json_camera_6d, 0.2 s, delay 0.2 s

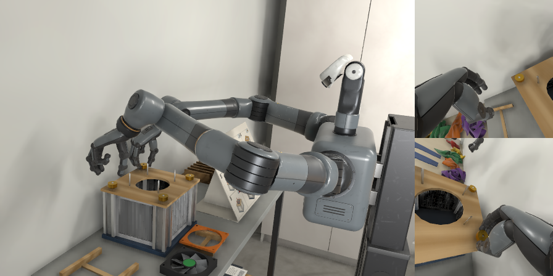R -222 90 1379, -6 95 30, -86 11 -50, 21, tips 16 28 123, 25 67 125, 6 65 124, -13 40 64. L -268 87 1081, -6 95 30, 97 12 -19, 44, tips 17 -17 123, 26 -77 124, 6 -77 125, -13 -40 67. Base. Camera 697, 6 -95 -29
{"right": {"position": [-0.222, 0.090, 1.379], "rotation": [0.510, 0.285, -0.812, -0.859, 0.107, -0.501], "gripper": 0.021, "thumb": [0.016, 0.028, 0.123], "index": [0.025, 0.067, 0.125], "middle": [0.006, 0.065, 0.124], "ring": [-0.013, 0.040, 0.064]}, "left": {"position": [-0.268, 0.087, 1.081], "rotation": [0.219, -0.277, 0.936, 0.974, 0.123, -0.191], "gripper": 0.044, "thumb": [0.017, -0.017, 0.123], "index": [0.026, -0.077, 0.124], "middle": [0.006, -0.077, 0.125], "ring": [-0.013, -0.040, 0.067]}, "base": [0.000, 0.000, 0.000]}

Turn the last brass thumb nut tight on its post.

{"right": {"position": [-0.222, 0.092, 1.376], "rotation": [-0.231, 0.276, -0.933, -0.972, -0.114, 0.207], "gripper": 0.006, "thumb": [0.018, 0.038, 0.121], "index": [0.024, 0.060, 0.123], "middle": [0.006, 0.060, 0.122], "ring": [-0.013, 0.041, 0.059]}, "left": {"position": [-0.268, 0.088, 1.080], "rotation": [0.218, -0.277, 0.936, 0.974, 0.123, -0.191], "gripper": 0.044, "thumb": [0.017, -0.017, 0.123], "index": [0.026, -0.077, 0.124], "middle": [0.006, -0.077, 0.125], "ring": [-0.013, -0.040, 0.066]}, "base": [0.000, 0.000, 0.000]}
